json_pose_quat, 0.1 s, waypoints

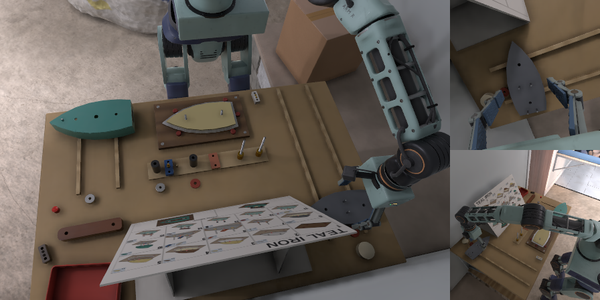R 660 256 56, 0 1 -100, -100 8 0, 103. Base. Camera 795 -154 747, -43 16 -89, 20 98 7
{"arm": {"position": [0.660, 0.256, 0.056], "rotation": [0.003, -0.680, 0.734, 0.002], "gripper": 0.103}, "base": [0.000, 0.000, 0.000]}

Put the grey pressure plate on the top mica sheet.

{"arm": {"position": [0.660, 0.255, 0.027], "rotation": [0.001, -0.682, 0.731, 0.000]}}
